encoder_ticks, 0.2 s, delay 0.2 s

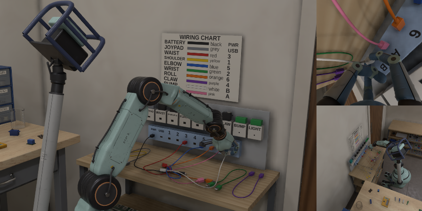R joints 27 13 96 53 26 -63, 617 -217 71, 68 -3 -73, 73 -4 68, 21, tips 0 28 102, 12 1 142, -14 3 143. Torso joints 48. Base. Camera -942 -800 652, 83 51 -22, 53 -85 1
2354,2201,3143,2654,2342,1329,21,0,28,102,12,1,142,-14,3,143,48,0,0,2048

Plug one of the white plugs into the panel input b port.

2350,2211,3128,2653,2337,1333,5,0,28,102,-5,1,133,3,0,133,48,0,0,2048
